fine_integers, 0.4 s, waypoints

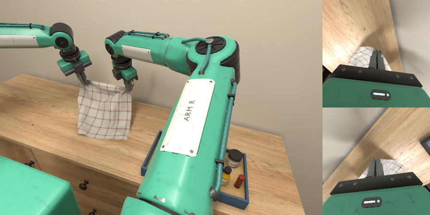R 689 58 163, 28 0 -96, -52 -84 -16, 3. L 652 253 168, 29 0 -96, 82 -51 25, 2. Base. Camera 71 -267 561, 78 22 -58, 32 -95 7
68907,5759,16254,-29028,8629,-4161,286,65231,25343,16788,25860,14648,3771,184,0,0,0

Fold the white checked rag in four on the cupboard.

68275,4494,25254,-27533,9492,-6701,635,67761,24079,25288,26162,11740,6576,0,24,29,2
